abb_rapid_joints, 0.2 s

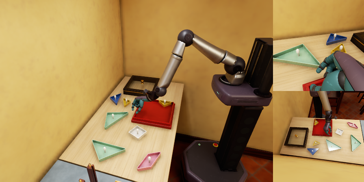R joints 6 63 20 94 47 -35 4, 679 69 81, 40 35 -85, 65 -76 0, 17, tips 15 24 124, 15 69 125, 6 43 74, -10 40 66, -22 39 60. Torso joints 756. Base. Camera 603 1034 834, 6 -85 -52, -100 -5 -2
MoveAbsJ [5.7,62.6,19.8,94.0,46.6,-35.1,3.7], vmax, fine, tool0;
g_MoveTo 16.9;
Set_thumb [15.0,24.5,124.4];
Set_index [15.2,69.3,125.4];
Set_middle [6.5,43.5,74.2];
Set_ring [-9.7,40.1,65.9];
Set_little [-21.5,38.9,59.5];
Set_torso [756.3];
Set_base [0.0,0.0,0.0];

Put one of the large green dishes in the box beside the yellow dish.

MoveAbsJ [5.8,63.9,19.8,90.3,44.0,-31.0,2.0], vmax, fine, tool0;
g_MoveTo 16.8;
Set_thumb [15.3,23.7,124.3];
Set_index [14.8,69.1,125.8];
Set_middle [5.7,44.0,74.3];
Set_ring [-9.8,40.4,65.9];
Set_little [-21.7,39.3,59.2];
